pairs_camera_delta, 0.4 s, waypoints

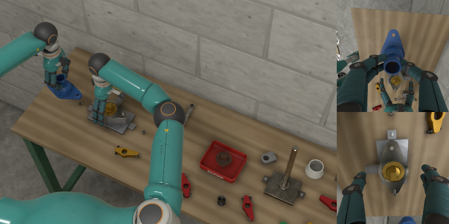R -205 -21 1943, 4 55 84, -47 75 -47, 125, tips 0 -71 148, 12 71 148, -12 71 148. L -364 -109 1901, 4 55 83, 46 -75 48, 26, tips 0 23 145, 12 -20 146, -12 -21 146. Base. Camera 1677, -4 -55 -83

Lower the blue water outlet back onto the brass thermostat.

R: position x=+0 y=-4 z=-7 rotation rx=+0.1 ry=+0.2 rz=+0.4 grip=+1 thumb thumb_x=+0 thumb_y=-5 thumb_z=-3 index index_x=+0 index_y=+3 index_z=-1 middle middle_x=+0 middle_y=+3 middle_z=-1 | L: position x=+0 y=+0 z=+0 rotation rx=-0.2 ry=+0.4 rz=+0.8 grip=-14 thumb thumb_x=+0 thumb_y=-28 thumb_z=-13 index index_x=+0 index_y=+21 index_z=-8 middle middle_x=+0 middle_y=+21 middle_z=-8 | base forward=+0 left=+0 turn_left=+0.0
